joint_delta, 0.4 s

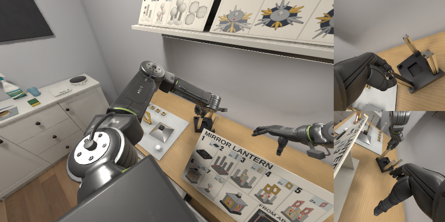R joints 94 23 -102 75 118 -50 -37, 579 0 241, 0 0 -100, 20 98 0, 81, tips 13 -10 103, 18 89 104, 3 90 105, -11 90 102, -24 88 86. L joints 97 47 -120 95 54 -74 110, 578 311 159, 0 0 -100, -65 -76 0, 13, tips 13 -26 104, 18 -51 105, 3 -52 105, -11 -46 103, -24 -47 92. Torso joints 834. Base. Head 52 44. Camera 106 66 659, 45 57 -69, 78 -62 0

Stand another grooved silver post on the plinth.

R505501502501502496502500t500500500 L505497489505497502510488t501487496i499509497m500505498r500500500l500500500 T495 B500500500
